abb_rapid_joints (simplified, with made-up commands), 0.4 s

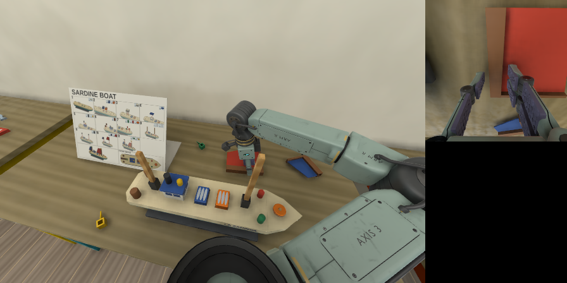R joints 61 102 -87 124 -86 98 -33, 625 -49 837, 2 -25 -97, 100 9 -1, 39. Torso joints 599. Base. Head 12 44. Camera 236 17 1332, 70 15 -70, 21 -98 0
MoveAbsJ [61.3,102.4,-87.1,124.2,-85.7,97.8,-32.8], v10, fine, tool0;
g_MoveTo 38.7;
Set_torso [598.6];
Set_base [0.0,0.0,0.0];
Set_head [12.1,44.1];

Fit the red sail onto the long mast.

g_MoveTo 0.0;
Set_base [-0.1,0.2,0.0];
